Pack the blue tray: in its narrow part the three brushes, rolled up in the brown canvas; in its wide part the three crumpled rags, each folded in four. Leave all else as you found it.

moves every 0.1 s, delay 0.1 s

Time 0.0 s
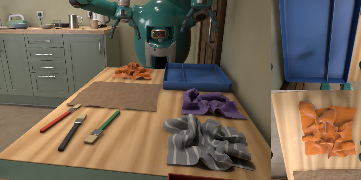C519 R484535553500600500598500482126t500425646i512574647m488574647e420487587 L571524512500600500402500518126t500575645i512426647m488426647e533473576

hold
B500499500
B499496500
B498492500
B496487500
B495483500
B495480500
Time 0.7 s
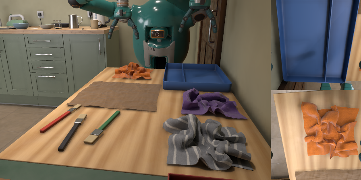C519 R482535554499600500598501482126t500425646i512574647m488574647e417487588 L569524513500600500402500518126t500575645i512426647m488426647e530473577

B494476500
B493473500
B492470500
B491468500
B491466500
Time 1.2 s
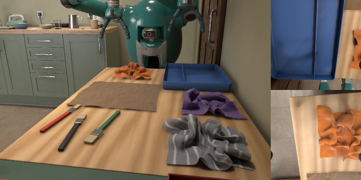C519 R469535560499600500598501482126t500425646i512574647m488574647e404487594 L556524519500600500402500518126t500575645i512426647m488426647e518473583

B491464500
B490462500
B490461501
B490461501
B490462500
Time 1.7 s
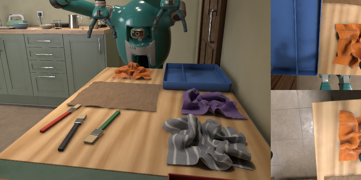C519 R451535569499600500598501482126t500425646i512574647m488574647e386487602 L538524527500600500402500518126t500575645i512426647m488426647e500473591

B490462500
B490463500
B490464500
B491467500
B492469500
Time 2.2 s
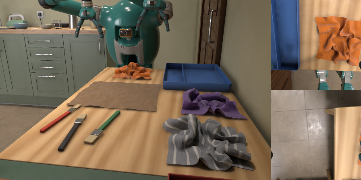C519 R432535578500600500598500482126t500425646i512574647m488574647e367487611 L518524536500600500402500518126t500575645i512426647m488426647e481473600

B493471500
B493474500
B494478500
B495482500
B496485500
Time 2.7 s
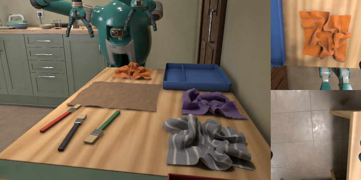C519 R417535584500600500598500482126t500425646i512574647m488574647e353487617 L504524543501600500402500518126t500575645i512426647m488426647e467473607

B497489500
B498493500
hold
B500498502
B500497505
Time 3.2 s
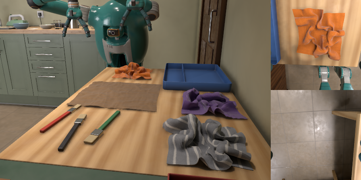C519 R413535586500600500598500482126t500425646i512574647m488574647e348487620 L500524545500600500402500518126t500575645i512426647m488426647e462473609

B500494509
B500491513
B500489517
B500487521
B501485524
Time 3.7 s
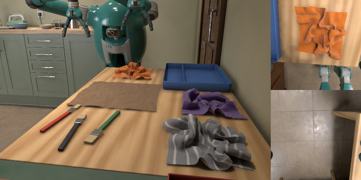C519 R413535585499600500599501486126t500425646i512574647m488574647e347487615 L502524547500600500401500514126t500575645i512426647m488426647e461473609

B501482528
B501480531
B500478534
B500476537
B501474541
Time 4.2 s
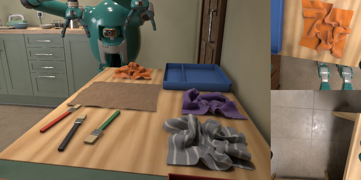C519 R414535580499600500600501496126t500425646i512574647m488574647e345487603 L506524552500600500400500503126t500575645i512426647m488426647e459473609

B501472544
B501470546
B502469548
B502467551
B502466554
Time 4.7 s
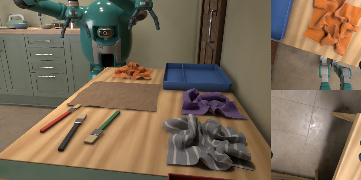C519 R416535573499600500599501513126t500425646i512574647m488574647e344487585 L511524560500600500401500487126t500575645i512426647m488426647e455473610

B502465556
B502463557
B502462558
B502462560
B502461561
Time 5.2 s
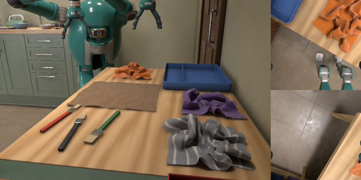C519 R420535565499600500594501533126t500425646i512574647m488574647e347487561 L516524572500600500406500466126t500575645i512426647m488426647e451473609

B502460562
B502460563
B502459564
B502459563
B503459563
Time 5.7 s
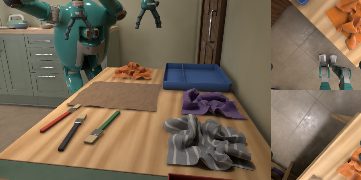C519 R426535557499600500584501554126t500425646i512574647m488574647e356487537 L518524587500600500416500445126t500575645i512426647m488426647e446473607

B503460563
B502460563
B502460562
B502461562
B502462560
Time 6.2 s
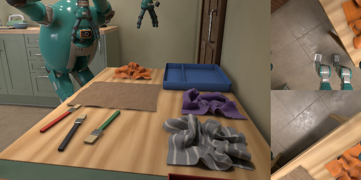C519 R434535551499600500569501572126t500425646i512574647m488574647e371487515 L517524601500600500431500427126t500575645i512426647m488426647e442473604

B502462559
B502463557
B502465555
B502466553
B502467551
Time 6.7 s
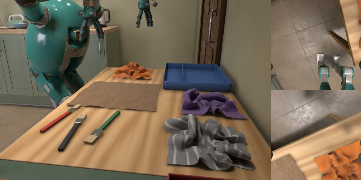C519 R443535547500600500552501586126t500425646i512574647m488574647e389487498 L512524614500600500449500414126t500575645i512426647m488426647e439473601

B501469549
B501470546
B501472544
B501474541
B501476537
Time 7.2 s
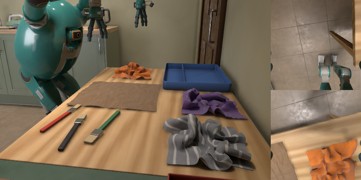C519 R451535545500600500535501594126t500425646i512574647m488574647e407487487 L507524623500600500465500406126t500575645i512426647m488426647e437473597

B501478534
B501480531
B500482528
B500485524
B500487520
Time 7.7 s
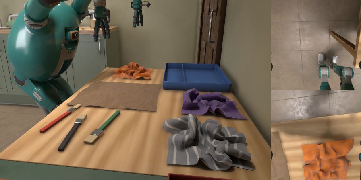C519 R456535545500600500523501597126t500425646i512574647m488574647e420487482 L502524629500600500477500403126t500575645i512426647m488426647e436473595

B500489517
B500492513
B500494509
B500497505
hold
